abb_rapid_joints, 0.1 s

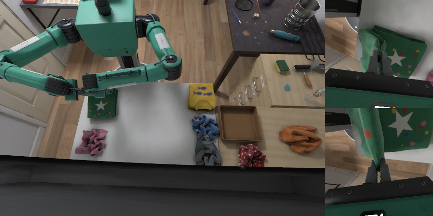R joints 103 45 -90 112 -59 100 -21, 453 -180 164, -34 4 -94, 94 2 -34, 7. L joints 104 15 -91 98 124 -90 -5, 447 -41 165, -34 -6 -94, 94 2 -34, 7. Torso joints 480. Base. Camera 905 272 970, -37 1 -93, 6 100 -1
T_ROB_R: MoveAbsJ [102.5,45.0,-89.6,111.9,-58.9,100.5,-20.6], vmax, fine, tool0;
T_ROB_R: g_MoveTo 7.3;
T_ROB_L: MoveAbsJ [103.9,15.4,-91.0,98.4,123.8,-89.7,-5.2], vmax, fine, tool0;
T_ROB_L: g_MoveTo 7.4;
Set_torso [479.8];
Set_base [0.0,0.0,0.0];

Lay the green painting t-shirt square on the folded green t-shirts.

T_ROB_R: MoveAbsJ [102.3,44.7,-89.8,111.0,-58.8,100.8,-21.0], vmax, fine, tool0;
T_ROB_R: g_MoveTo 6.5;
T_ROB_L: MoveAbsJ [103.5,15.3,-91.0,97.5,124.0,-90.1,-5.9], vmax, fine, tool0;
T_ROB_L: g_MoveTo 7.5;
Set_base [0.0,-0.2,0.0];
